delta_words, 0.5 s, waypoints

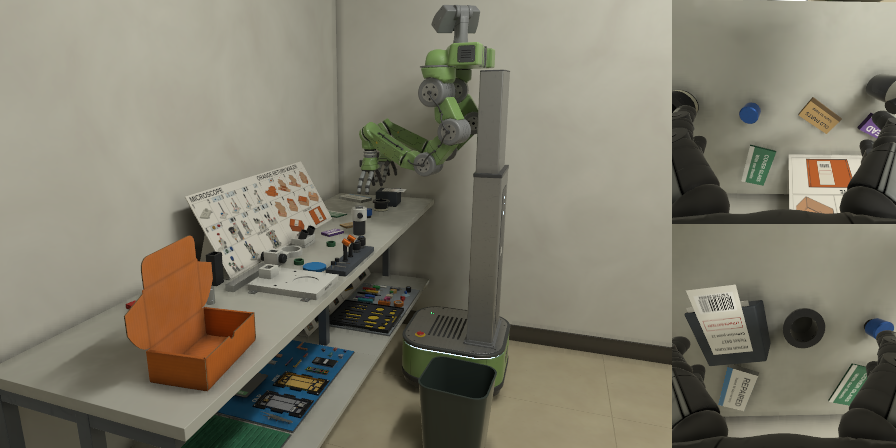R 240 450 2582, 0 100 0, -39 0 -92, 126, tips 18 -101 127, 18 100 130, -18 100 130, -18 -99 131. L 146 450 2317, 1 100 0, -39 1 -92, 126, tips 19 97 130, 18 -97 132, -18 -96 132, -18 96 132. Base. Camera 596, 0 25 97, 100 2 0

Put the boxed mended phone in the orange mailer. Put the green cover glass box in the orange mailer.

R right 1 tipaway 0t500500500i500502498m500502498r500498498 L right 1 tipaway 0t500500500i500500500m500499500r500500500 B530497500
